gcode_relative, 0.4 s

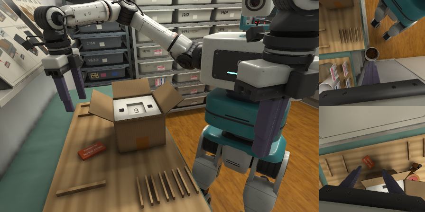R 462 -447 227, -5 -2 -100, -84 -53 6, 78. L 408 111 254, 0 0 -100, -81 58 0, 0. Base. Camera 737 132 488, -70 -55 -45, -61 79 -3

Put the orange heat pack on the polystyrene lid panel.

T1 G91 G1 X17.6 Y-0.9 Z-45.8 A1.2 B0.9 C16.0 S78.4
